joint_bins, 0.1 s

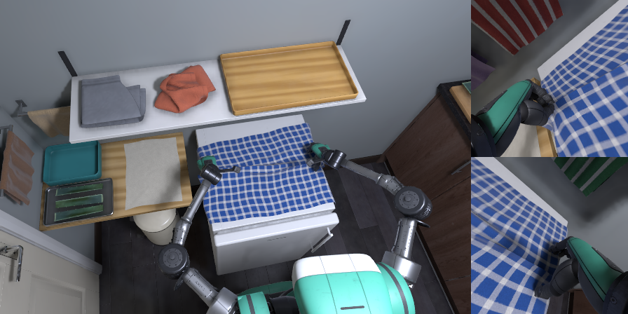R joints -57 146 37 80 -93 29 -127, 662 -240 33, 0 1 -100, 100 1 0, 84, tips 15 -3 124, 21 96 127, 4 96 125, -13 97 122, -28 98 106. L joints 96 46 -92 81 -115 57 -137, 665 230 74, 0 0 -100, -100 1 0, 0, tips 18 -51 119, 21 -60 126, 4 -50 123, -12 -49 122, -28 -51 109. Torso joints 231. Base. Camera 57 301 1360, 45 -13 -88, -20 -98 4

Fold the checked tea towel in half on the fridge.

127 129 128 128 127 127 129 225 128 128 128 128 128 128 128 128 128 128 128 128 128 128 128 128 128 128 128 128 128 128 0 128 128 128 128 128 128 128 128 128 128 128 128 128 128 128 128 128 128 128
